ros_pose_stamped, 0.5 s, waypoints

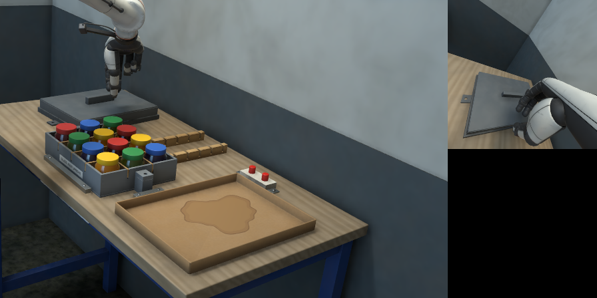R 640 337 127, 2 4 -100, 32 95 5, 26, tips 21 43 176, 33 90 178, 9 90 178, -14 57 94, -30 56 85. Base. Camera 9 -1335 690, 49 79 -38, 87 -48 12
pose: {position: {x: 0.6405, y: 0.3370, z: 0.1274}, orientation: {x: 0.160, y: 0.987, z: 0.022, w: 0.007}}
gripper: {position: 0.0257}
thumb: {thumb_x: 0.0212, thumb_y: 0.0431, thumb_z: 0.1765}
index: {index_x: 0.0333, index_y: 0.0902, index_z: 0.1780}
middle: {middle_x: 0.0085, middle_y: 0.0898, middle_z: 0.1783}
ring: {ring_x: -0.0137, ring_y: 0.0571, ring_z: 0.0943}
little: {little_x: -0.0303, little_y: 0.0556, little_z: 0.0851}
base: {forward: 0.0000, left: 0.0000, turn_left: 0.000}

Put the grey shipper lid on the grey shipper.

pose: {position: {x: 0.6454, y: 0.4494, z: 0.1146}, orientation: {x: -0.138, y: 0.990, z: 0.024, w: 0.000}}
gripper: {position: 0.0260}
thumb: {thumb_x: 0.0216, thumb_y: 0.0424, thumb_z: 0.1772}
index: {index_x: 0.0333, index_y: 0.0904, index_z: 0.1781}
middle: {middle_x: 0.0085, middle_y: 0.0900, middle_z: 0.1784}
ring: {ring_x: -0.0137, ring_y: 0.0571, ring_z: 0.0944}
little: {little_x: -0.0301, little_y: 0.0556, little_z: 0.0852}
base: {forward: 0.0000, left: 0.0001, turn_left: 0.000}
